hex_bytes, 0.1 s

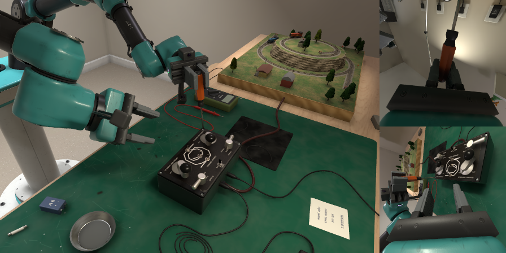R -73 316 418, 81 50 30, -13 66 -74, 44. L 34 264 543, 38 -4 -93, 92 -10 38, 17. Camera 465, 3 60 80, 100 -4 0

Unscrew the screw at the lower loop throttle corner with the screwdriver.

8008008018008008008757FF8087FB7048007D8FFF
